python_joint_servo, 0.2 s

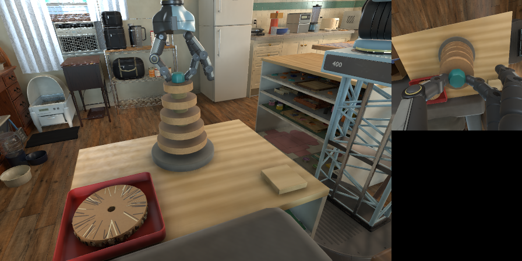R joints -17 40 -42 93 31 59 163, 752 -142 280, 0 1 -100, -95 30 0, 32, tips 0 -28 175, 30 94 176, 0 27 178, -30 94 176. Torso joints 546. Base. Camera 962 481 431, -34 -82 -46, -91 40 -3
arm.servo_j([-0.290, 0.701, -0.727, 1.627, 0.534, 1.024, 2.844])
arm.gripper.move(0.032)
arm.move_thumb(0.000, -0.028, 0.175)
arm.move_index(0.030, 0.094, 0.176)
arm.move_middle(0.000, 0.027, 0.178)
arm.move_ring(-0.030, 0.094, 0.176)
torso.move(0.546)
base.move(0.000, 0.000, 0.000)

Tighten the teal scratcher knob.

arm.servo_j([-0.319, 0.719, -0.771, 1.624, 0.561, 1.034, 3.001])
arm.gripper.move(0.017)
arm.move_thumb(0.000, -0.005, 0.166)
arm.move_middle(0.000, -0.010, 0.162)
